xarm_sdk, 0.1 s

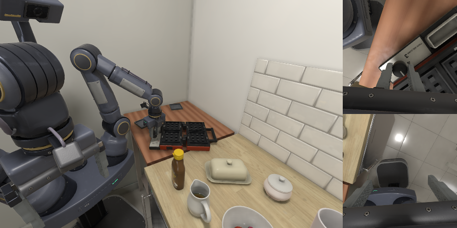R 423 -141 300, 0 0 -100, 0 -100 0, 110. L 209 321 74, -12 2 -99, 19 98 0, 28. Base. Camera 677 -189 568, -50 72 -48, 82 57 0
right.set_servo_cartesian([422.6, -140.9, 299.6, -180.0, 0.1, 0.0])
right.set_gripper_position(850)
left.set_servo_cartesian([209.0, 320.9, 73.7, -179.9, -7.2, 168.7])
left.set_gripper_position(219)
base.move(0.0, 0.0, 0.0)

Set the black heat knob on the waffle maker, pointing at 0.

right.set_servo_cartesian([422.7, -140.9, 299.6, -180.0, 0.1, 0.0])
left.set_servo_cartesian([207.6, 319.9, 64.3, -180.2, -6.8, 168.8])
left.set_gripper_position(1)
